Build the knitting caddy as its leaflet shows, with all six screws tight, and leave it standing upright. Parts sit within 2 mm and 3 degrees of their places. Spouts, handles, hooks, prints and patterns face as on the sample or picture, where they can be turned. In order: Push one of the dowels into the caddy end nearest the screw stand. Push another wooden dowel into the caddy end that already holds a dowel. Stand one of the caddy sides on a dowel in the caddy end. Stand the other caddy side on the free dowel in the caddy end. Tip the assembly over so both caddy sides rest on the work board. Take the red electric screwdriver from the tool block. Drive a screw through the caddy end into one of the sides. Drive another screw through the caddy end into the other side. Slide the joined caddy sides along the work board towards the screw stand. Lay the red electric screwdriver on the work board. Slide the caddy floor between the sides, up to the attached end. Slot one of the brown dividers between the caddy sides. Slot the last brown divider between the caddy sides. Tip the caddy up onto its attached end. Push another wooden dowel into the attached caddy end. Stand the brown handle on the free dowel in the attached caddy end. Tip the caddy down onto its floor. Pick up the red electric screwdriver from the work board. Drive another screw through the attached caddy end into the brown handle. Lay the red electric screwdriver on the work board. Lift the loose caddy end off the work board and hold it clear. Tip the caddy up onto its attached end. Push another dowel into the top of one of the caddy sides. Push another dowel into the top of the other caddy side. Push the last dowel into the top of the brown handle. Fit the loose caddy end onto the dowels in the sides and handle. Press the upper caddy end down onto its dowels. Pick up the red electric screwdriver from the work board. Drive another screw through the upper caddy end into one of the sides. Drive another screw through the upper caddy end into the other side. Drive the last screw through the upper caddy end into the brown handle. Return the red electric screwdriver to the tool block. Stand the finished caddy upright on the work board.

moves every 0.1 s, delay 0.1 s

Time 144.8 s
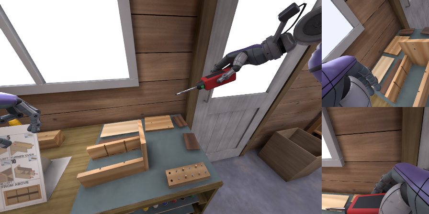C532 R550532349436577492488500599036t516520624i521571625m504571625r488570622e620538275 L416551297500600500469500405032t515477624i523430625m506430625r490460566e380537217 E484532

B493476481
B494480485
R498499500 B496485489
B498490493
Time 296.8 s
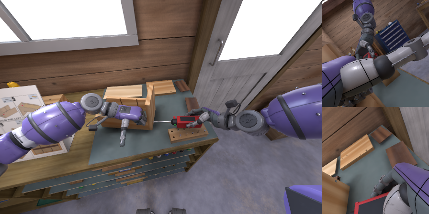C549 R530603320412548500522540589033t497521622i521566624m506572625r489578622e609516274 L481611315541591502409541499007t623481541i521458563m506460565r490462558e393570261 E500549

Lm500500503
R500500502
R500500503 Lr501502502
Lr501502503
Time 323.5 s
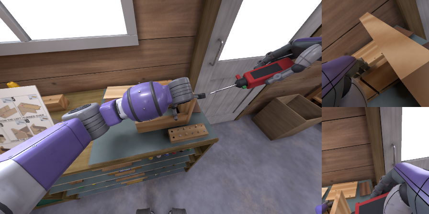C549 R574545322437577511517500599033t495521622i521565624m505572625r488579622e618497221 L513606340500600500521500402096t516528614i521376613m504377615r487378612e447571294 E500549

Lt499497501i500506503m501505502r501507504
Lt500499501i500501501m500501501r500502501
Lt500499500i500499499m500499499r500499499
Lt500502499i500499499m500499499r500499499
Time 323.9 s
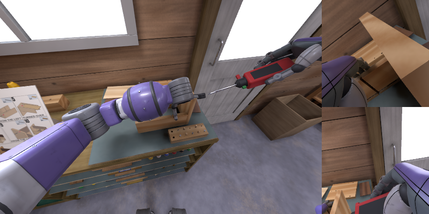C549 R574545322437577511517500599033t495521622i521565624m505572625r488579622e618497221 L513606340500600500521500402096t516528614i521375612m504376615r487376612e447570294 E500549

Lt500503498i500499498m500499498r500499499
Lt500504497i500498498m500498498r500499498
Lt500507493i500495495m500494494r500494494
Li500496497m500495496r501494493
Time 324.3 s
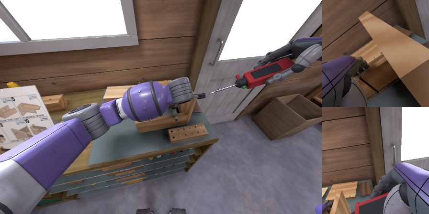C549 R574545322437577511517500599033t495521622i521565624m505572625r488579622e618497221 L513606340500600500521500402096t515532611i521373609m504373612r487374610e447571294 E500549

Lt500505494i500498498r501496496
Lt500501498
Lt499500500
Lt500499501
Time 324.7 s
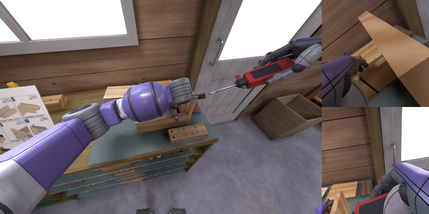C549 R574545322437577511517500599033t495521622i521565624m505572625r488579622e618497221 L513607340500600500521500402096t515536606i521370607m504369608r488369604e447571294 E500549

hold
hold
Rt511534491m500485494r500496500
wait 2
L499492500
L499482500
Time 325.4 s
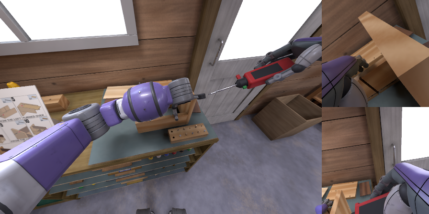C549 R574545322437577511517500599032t494521621i521564624m506572625r488579622e618497221 L513606340500600500521500402096t515536606i521370607m504369608r488369604e447570294 E500549

L499474500e499486508
L500473499e498478511
Rt514533492i500486495r500495499 L500482500e498482508
L500493500
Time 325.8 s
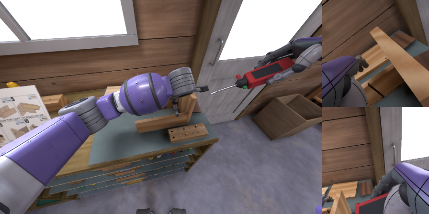C549 R574545322437577511517500599032t494521621i521564624m506572625r488579622e618497221 L513596340500600500521501402096t515536606i521370607m504369608r488369604e446563298 E500549

hold
hold
Li500501501
Lt500498503i500503504m500502501
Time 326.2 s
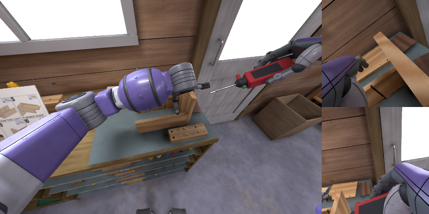C549 R574545322437577511517500599032t496520622i522564624m506572625r488578622e618497221 L513595340500600500521500402096t515536606i521370607m504369608r488369604e446563298 E500549

Lt502492508i500509509m500507506r500504504
Lt500484514i500516513m500515512r500509509
Lt500481513i500520513m500518513r500519514
Lt499483509i501513508m500513509r499515511
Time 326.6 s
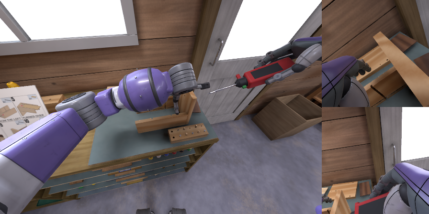C549 R574545322437577511517500599032t496520622i522564624m506572625r488578622e618497221 L513595340500600500521500402096t516522619i521384619m504382619r488378613e446563298 E500549

Li500510505m500512506
Lr500508504
hold
L499500500t499493502i500503502m500504501r501508502
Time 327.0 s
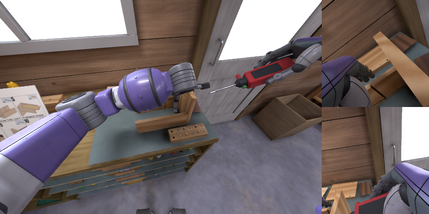C549 R574545322437577511517500599032t496520622i522564624m506572625r488578622e618497221 L513595340500600500521500402096t515512623i521394624m504394625r487391621e446563298 E500549

L493497502t500488501i500508501m500509500r500510501e491493502
L484494505500501500500t500484501i500512501m500512500r500513500e481486503
L472489510500503500500t500488500i500510500m500512500r500512500e470485501
L461486513500504500500t500496500m500512500r500512500e462489497
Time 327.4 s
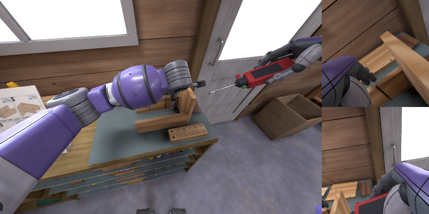C549 R574545322437577511517500599032t496520622i522564624m506572625r488578622e618497221 L507593342499600500519500402075t515497624i521407626m504405625r488405621e439559299 E500549

L454483515500505499500t500496500i500506499m500505500r500505500e457489493
L451483515500505500500i500503500m500505500r500505500
L451486516500505500500i500504500r500502500
L452493516500505500500t500496500i500501500
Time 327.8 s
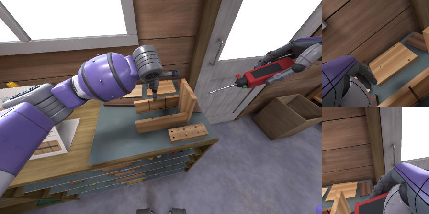C549 R574545322437577511517500599032t496520622i522564624m506572625r488578622e618497221 L487586349500600500512500401066t515493624i521412626m504413625r488412622e421554294 E500549

L453504516500505500500t499500500
L455516515500505500500i500501500
L455525515500504500500
L456529514500504500500t500501500
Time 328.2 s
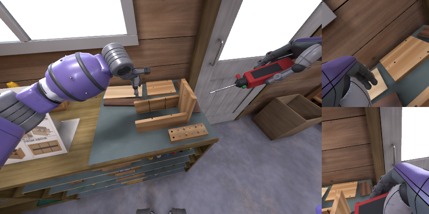C549 R574545322436577511517500599032t496520622i522564624m506572625r488578622e618497221 L467592355500600500505500400064t515493624i521413626m504414625r488413622e407556286 E500549

L456531514500505500500
L459531513500504500500
L467532511500503500500
L476533508500502500500
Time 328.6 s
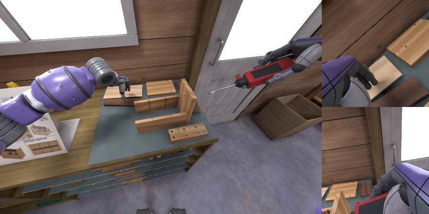C549 R574545322437577511517500599032t496520622i522564624m506572625r488578622e618497221 L450605361500600499498499400064t515493624i521413626m504414625r488413622e401559278 E500549

L486529504
L495521501501501500500
L500510500
L500503500
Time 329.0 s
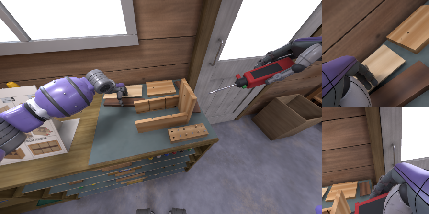C549 R574545322437577511517500599032t496520622i522564624m506572625r488578622e618497221 L446614362500600500497500400064t515493624i521413626m504414625r488413622e400562276 E500549

hold
hold
Rt511534491r501495500 L500504500500499500500
L499507500500498500500
L499510499
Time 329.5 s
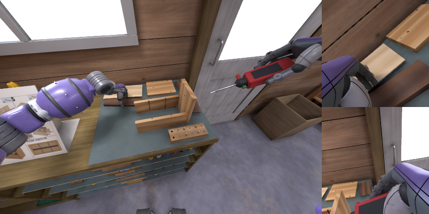C549 R574545322437577511517500599032t495521621i522564624m506572625r488579622e618497221 L446616362500600500498500400064t515493624i521413626m504414625r488413622e401563276 E500549

L499509498500498500500
L499506497
L499504496
L499505495
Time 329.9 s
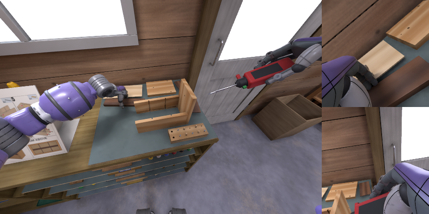C549 R574545322437577511517500599032t495521621i522564624m506572625r489579622e618497221 L446618361500600501500501400065t515493624i521413626m504413625r488413622e400564275 E500549

L499506494
Rt513534491i498487495m498485494 L499508494i501501500
L500510495
Li501502500m500504501
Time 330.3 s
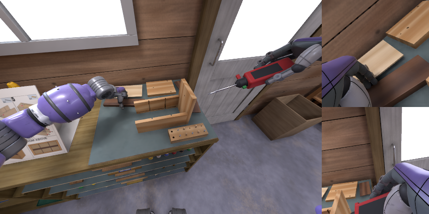C549 R574545322437577511517500599032t495521621i522564624m505572625r488578622e618497221 L445619360500600503500503400067t515493624i521412625m504411624r488413622e400564274 E500549

Li500503500
Lm501505501
Li500504500m501506502
L499509497
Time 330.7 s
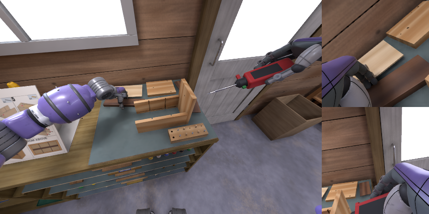C549 R574545322437577511517500599033t495520622i521565624m505572625r488578622e618497221 L445619360500600503500503400066t515493624i521412625m504411624r488413622e400565274 E500549

L500510501i500504500m500506502
L500512504m500506501
L500513506m500505501e507499508
L500513507m500502502
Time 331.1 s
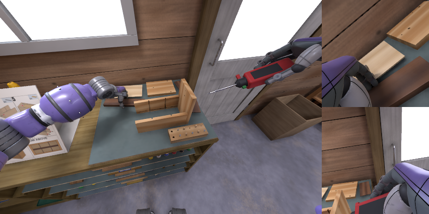C549 R574545322437577511517500599033t495520622i521565624m505572625r488578622e618497221 L445619363500600503500503400060t515493624i521417625m504419624r488413622e401564276 E500549

L500512504i500499500m500498503
Li500498500m500498500
Lm500496500
Li500498500m500495500
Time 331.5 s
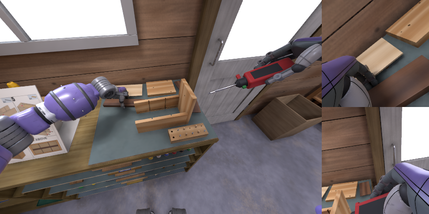C549 R574545322437577511517500599033t495520622i521565624m505572625r488578622e618497221 L446621364500600501500501400062t515493624i521415625m504417626r488413622e402564277 E500549

Lm500495500
Lt500498500i500502500m500501500r500502500
Lt500495500i500506500m500505499r500505500
hold
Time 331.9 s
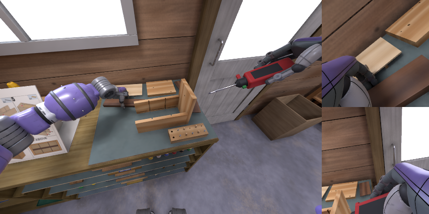C549 R574545322437577511517500599033t495520622i521565624m505572625r488578622e618497221 L446622363500600501500501400060t515491624i521416625m504416626r488415622e402565277 E500549

Lt500495500i500505500m500505500r500505500
Lt500496500i500505500m500505500r500505500
Lt500496500i500505500m500505500r500505500
Lt500501500i500501500m500501500r500505500
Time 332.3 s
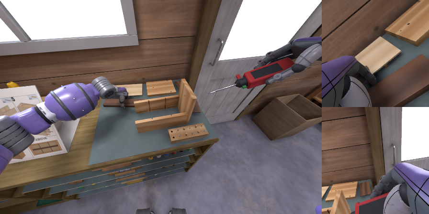C549 R574545322437577511517500599033t495520622i521565624m505572625r488578622e618497221 L446622363500600500500500400051t515488625i521422625m504422625r488421622e402564277 E500549

Lt501488499i500505500m500502500r500505500
Lt502473495i500513498m500506498r500503500
Lt503459489i499520496m500510497r500505499
Li499520495m500510497r500506499
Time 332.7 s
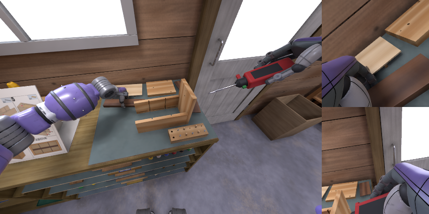C549 R574545322437577511517500599033t495520622i521565624m505572625r488578622e618497221 L446622363500600500500500400048t516486624i521423625m504422625r487423622e402564277 E500549

Lt502461488i499523494m500513497
hold
Lm501513497
Lr501506499
hold
Rt511534491
hold
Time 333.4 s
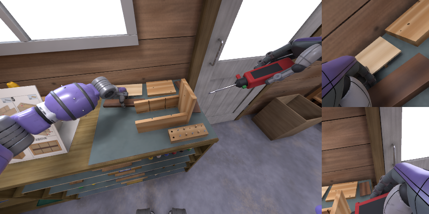C549 R574545322437577511517500599033t495520622i521565624m505572625r488578622e618497221 L446622363500600500500500400048t516485624i520423625m504423625r487423622e402564277 E500549

hold
L500497500
L500493500
L500487499500499500500
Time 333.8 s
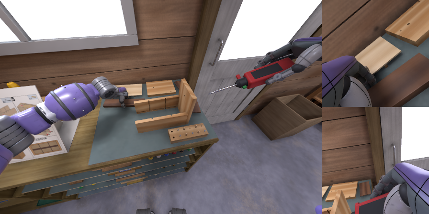C549 R574545322437577511517500599032t495521621i521564624m505572625r488578622e618497221 L446621363500600500500500400048t516485624i520423625m504423625r488423622e402564277 E500549

L500485497500497500500t501461488i500523495
L501486493500493500500
L502490489500490500500
L502496488500489500500
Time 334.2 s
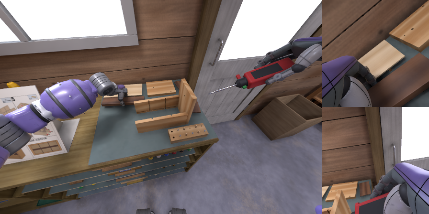C549 R574545322437577511517500599032t495521621i521564624m505572625r488578622e618497221 L446616361500600500507500400048t516485624i521423625m504423625r488423622e401563276 E500549

L502501489500489500500
L502504492499492500500
L501505495499496500500
hold
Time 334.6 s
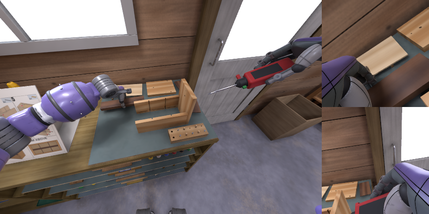C549 R574545322437577511517500599032t495521621i521564624m505572625r488578622e618497221 L447616357500600500520500402048t516485624i521423625m504423625r488423622e401565276 E500549

L500501499t500461488
hold
hold
L500502500
